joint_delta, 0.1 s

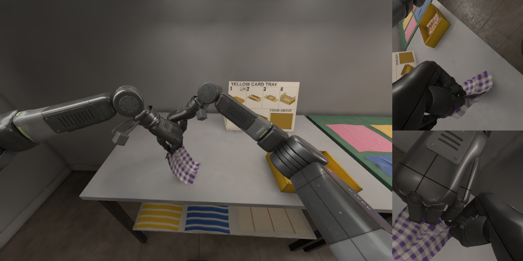R joints 84 8 -61 70 92 -72 -30, 525 102 1012, 1 13 -99, 7 99 13, 0, tips 16 38 125, 21 51 126, 5 47 125, -12 47 121, -28 49 109. L joints 104 46 -89 108 107 -65 -38, 446 109 1008, 22 10 -97, 8 99 12, 0, tips 13 -39 125, 21 -50 126, 4 -50 127, -12 -47 121, -28 -49 109. Torso joints 259. Base. Head 2 34. Camera 117 5 1361, 79 3 -62, 4 -100 0

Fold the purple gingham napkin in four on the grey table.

R518496511490526495486500t504538479i498477489m500489493r500500500l500500500 L539486500489511468533500t507461479i497524488m502513492r500500500l500500500 B500500500 E499500
